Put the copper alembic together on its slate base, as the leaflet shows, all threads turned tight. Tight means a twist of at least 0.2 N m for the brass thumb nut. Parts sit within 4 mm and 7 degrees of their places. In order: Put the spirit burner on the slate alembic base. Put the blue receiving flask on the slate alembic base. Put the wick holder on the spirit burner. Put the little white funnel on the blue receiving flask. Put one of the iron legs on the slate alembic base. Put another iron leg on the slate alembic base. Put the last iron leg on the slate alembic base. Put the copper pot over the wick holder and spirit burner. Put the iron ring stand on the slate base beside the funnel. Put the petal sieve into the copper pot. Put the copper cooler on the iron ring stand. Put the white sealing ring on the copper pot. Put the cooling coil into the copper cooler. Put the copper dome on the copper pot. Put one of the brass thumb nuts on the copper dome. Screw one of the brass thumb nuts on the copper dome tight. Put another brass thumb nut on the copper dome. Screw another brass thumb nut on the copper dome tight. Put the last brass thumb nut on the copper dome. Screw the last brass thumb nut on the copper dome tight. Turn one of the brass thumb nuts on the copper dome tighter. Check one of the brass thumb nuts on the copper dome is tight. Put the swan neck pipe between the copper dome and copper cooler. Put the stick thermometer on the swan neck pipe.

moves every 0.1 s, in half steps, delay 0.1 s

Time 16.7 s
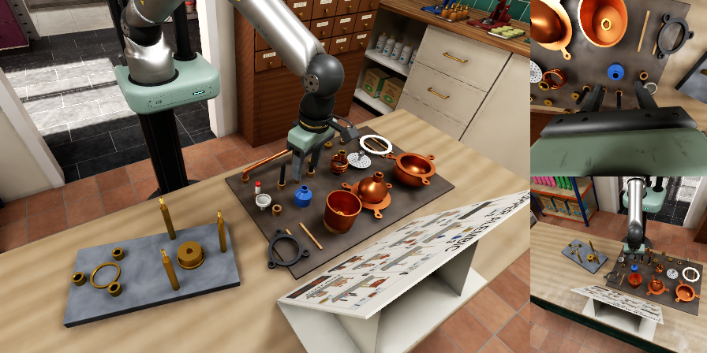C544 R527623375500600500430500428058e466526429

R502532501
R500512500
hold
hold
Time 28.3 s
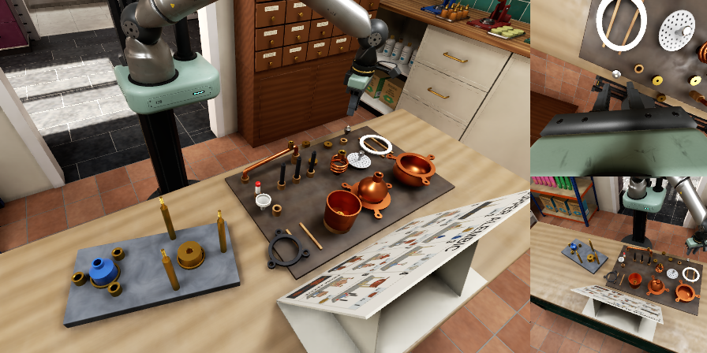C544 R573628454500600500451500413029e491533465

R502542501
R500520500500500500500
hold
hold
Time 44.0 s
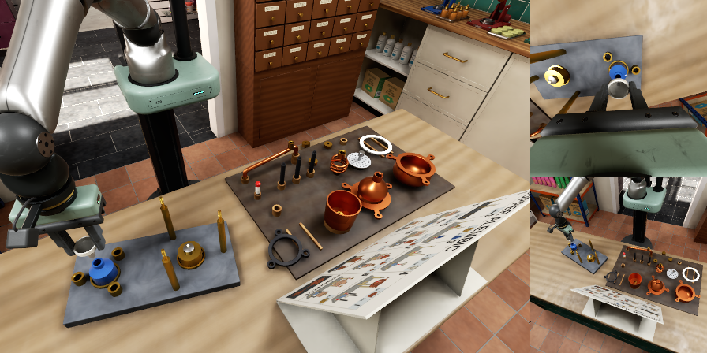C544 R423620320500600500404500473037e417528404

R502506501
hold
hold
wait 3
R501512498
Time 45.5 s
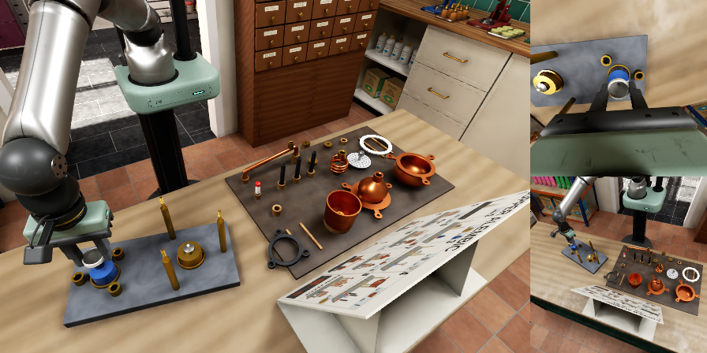C544 R423628320500600500404500473037e417532402

hold
hold
hold
R500494500
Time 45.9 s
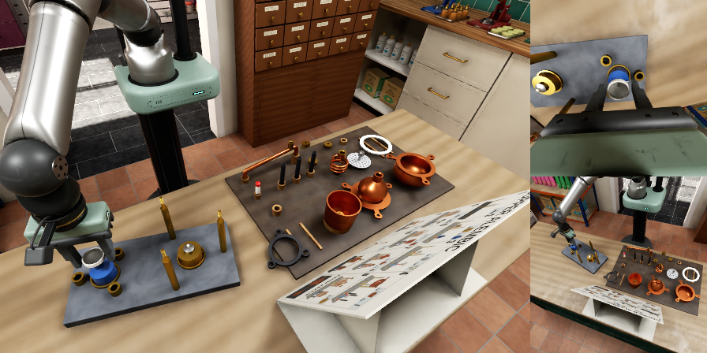C544 R423628320500600500404500473047e417532402

R500478500
R500456500
R507428505
R516412513500498500500
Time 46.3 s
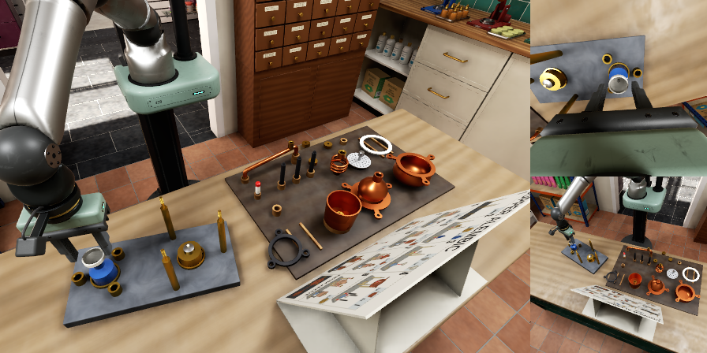C544 R424618320500600500404500473047e418527405

R537412527500496500500
R557426542500496500500
R573454555502494501500
R581478562502492501500
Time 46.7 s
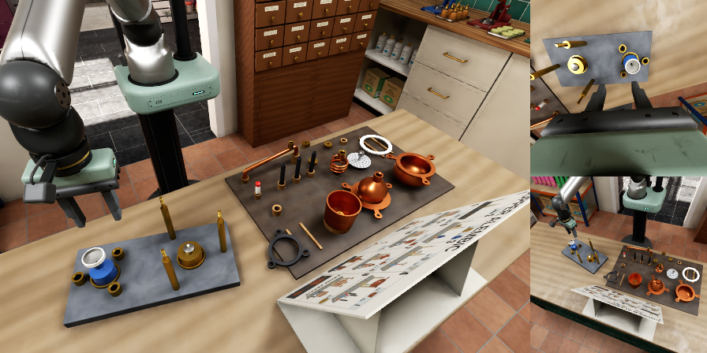C544 R435603329500600500405500470047e422515414

R586494564500492500500
R588500567500492500500
R588502567503494499500
R586504564501494498500
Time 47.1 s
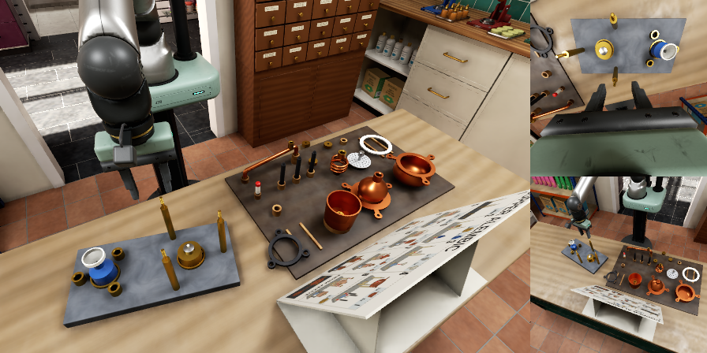C544 R455602344500600500407500464047e430507423

R586504564500492500500
R588502565500492500500
R588504565500492500500
R586504566502492501500
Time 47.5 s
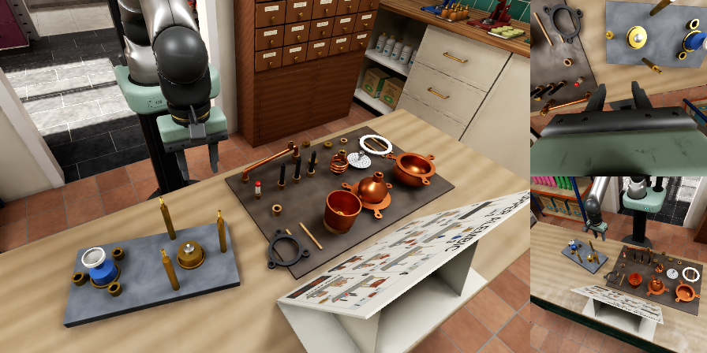C544 R475603358500600499409500459047e437503431

R586504564502492501500
R586502564500492500500
R588502565500494500500
R588504565500494500500
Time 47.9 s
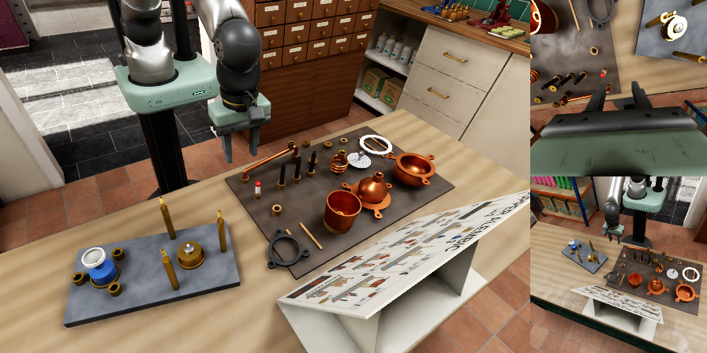C544 R492603371500600500411500454047e443503435

R586510564500492500500
R583520563501492498500
R564546549501494498500
R543568532500496500500
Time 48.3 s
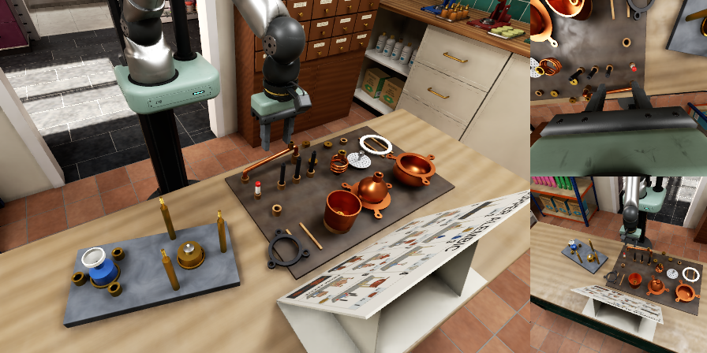C544 R510607385500600500414500449047e452504440

R524562516
R509544506
R500522500
R498506499
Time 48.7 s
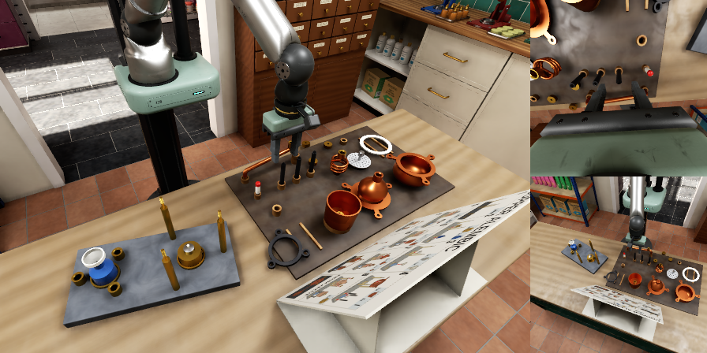C544 R515619388500600500414500448047e459510438

hold
hold
hold
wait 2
R500514500500500500476
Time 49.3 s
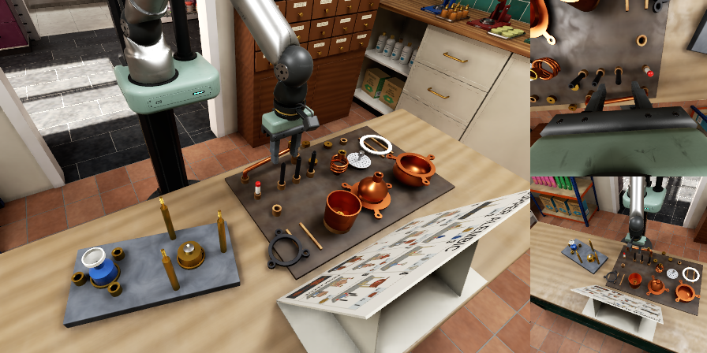C544 R514619388500600500414500448047e458510438

R500530500
R501542498
R501544498
R500538500
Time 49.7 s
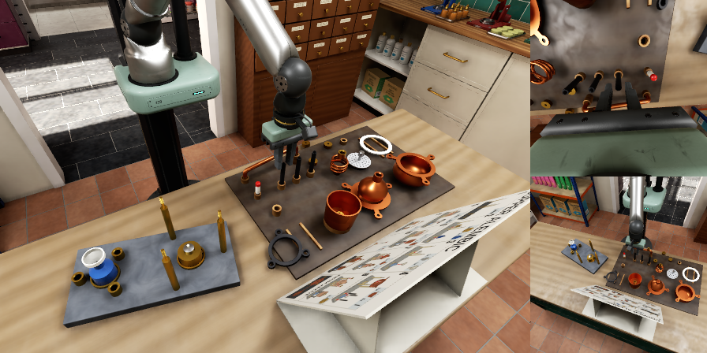C544 R515628388500600500414500448023e461514436

R500528500
R500514500
R500504500
hold
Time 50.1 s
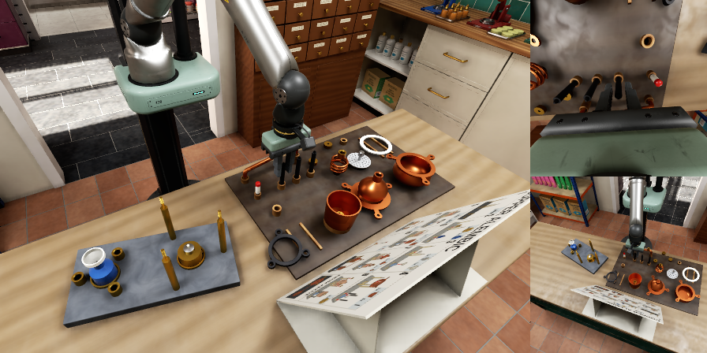C544 R515631388500600500414500448023e462516435

hold
R500500500500500500477
hold
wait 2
R500496500
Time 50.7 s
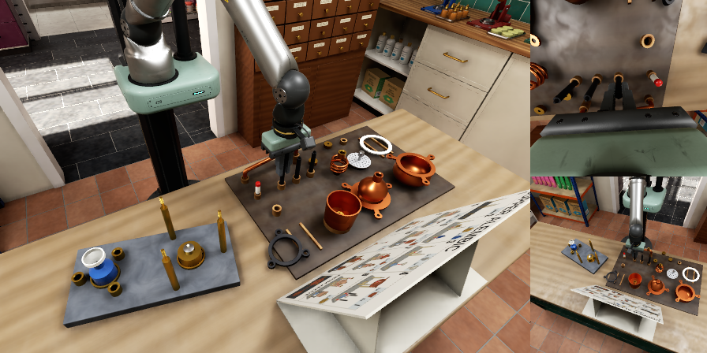C544 R515631388500600500414500448011e462516435

R500480500
R500458500
R500432500
R498412499
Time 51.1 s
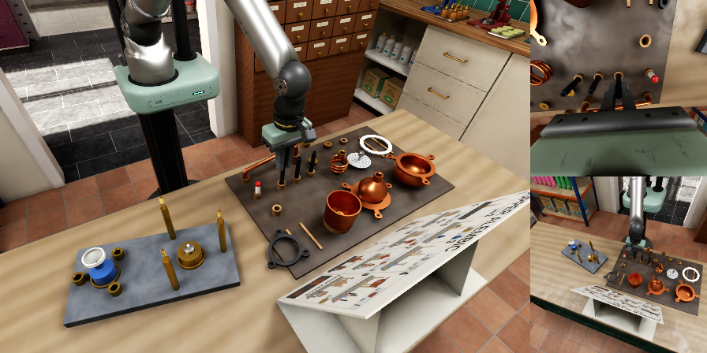C544 R515622388500600500414500448011e459511437

R490404494502504501500
R478404485502508501500
R462414472500514500500
R444428461499520502500
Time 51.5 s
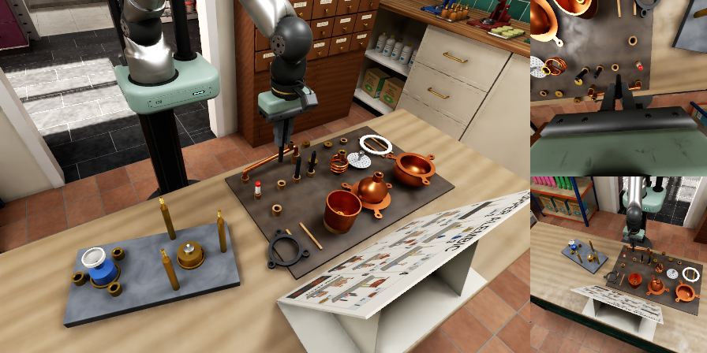C544 R511604386500600500412500452011e454505441

R430450449499526502500
R423468444500528500500
R418480442500530500500
R416488441500532500500
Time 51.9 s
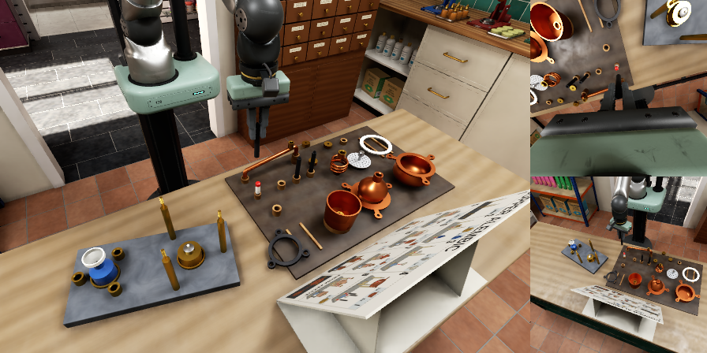C544 R493593373500600500403500474011e444500440

R416490441500532500500
R414490440500532500500
R414490440500530500500
R416490441500530500500
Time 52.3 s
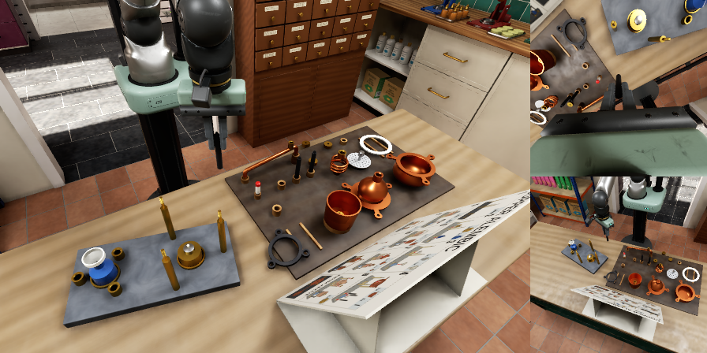C544 R474591359500600500400500498011e438500436

R416490441499532502500
R416492441499532502500
R416490441500530500500
R416490441500530500500
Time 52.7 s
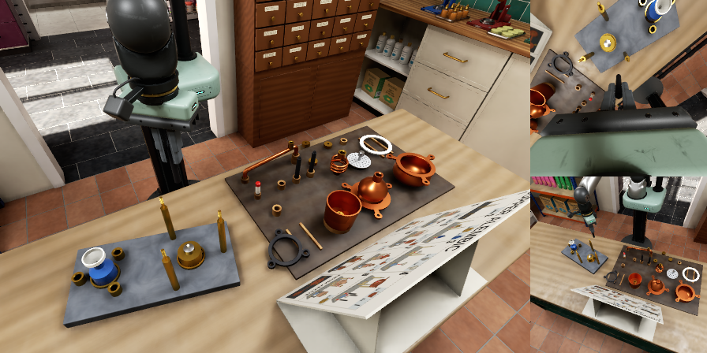C544 R455589346500600500403500523011e433503429

R416490441500532500500
R416490441498532499500
R416490441498530499500
R414492440500530500500
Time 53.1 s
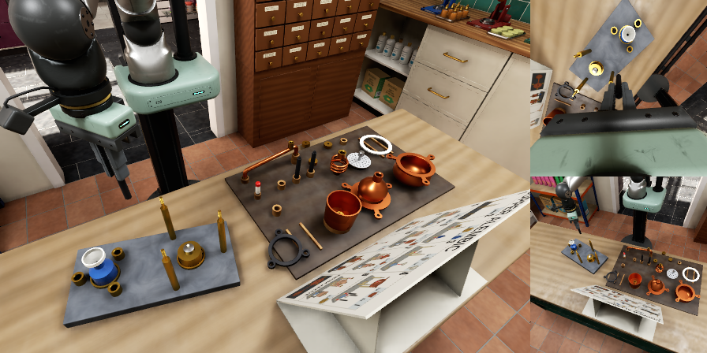C544 R436587333500600500411500546011e427509421

R416502441499530502500
R420514442499530502500
R429540451500528500500
R439566459498522499500
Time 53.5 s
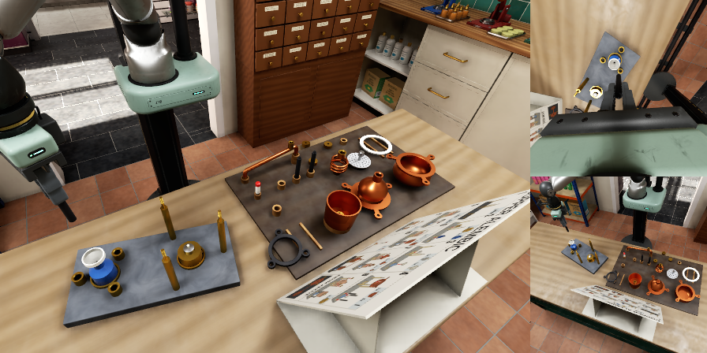C544 R418591320500600501424499565011e420520410

R461584474498514499500
R482596486
R494598493499502502500
R498588499
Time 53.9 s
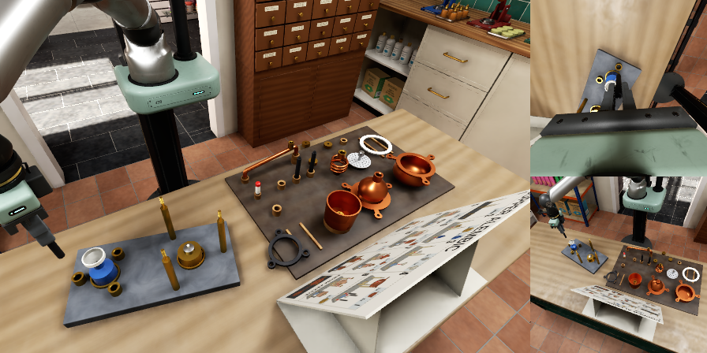C544 R412611316500600500428500570011e418529404

R500564500
R502542501
R502520501
hold
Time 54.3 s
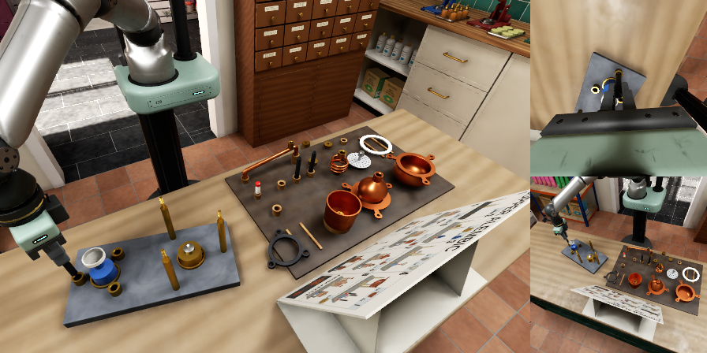C544 R412622316499600500428500570011e419533402

hold
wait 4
R497510501501500498500
R497520501
R499522502
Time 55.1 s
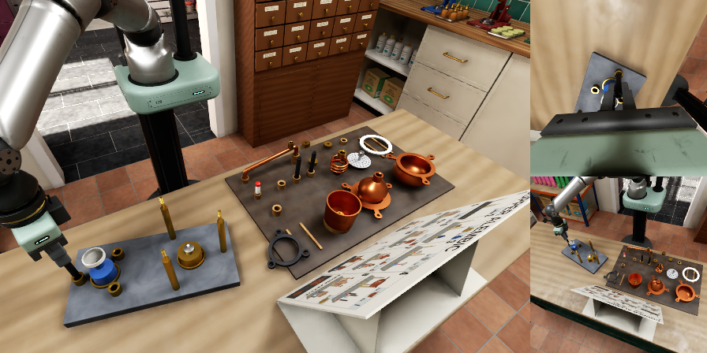C544 R412622316500600500428500570011e418533402

R502518501
R500516500
R500516500
R500514500
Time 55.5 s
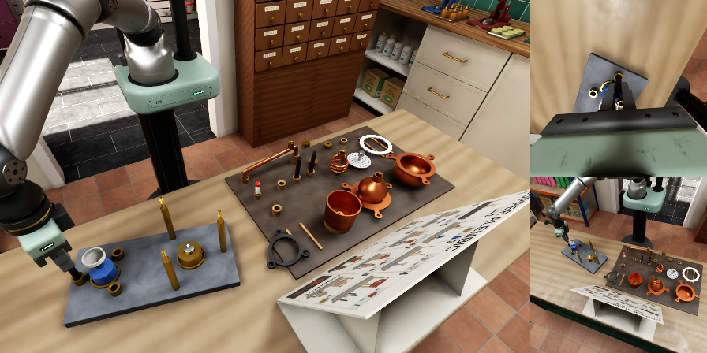C544 R412627316500600500428500570011e418536400

R500512500
hold
hold
R499506502500500500512
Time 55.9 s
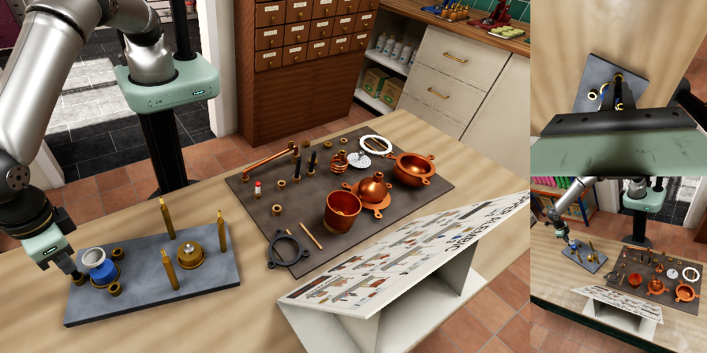C544 R412628316500600500428500570011e418536400

hold
R500504500
hold
R500488500
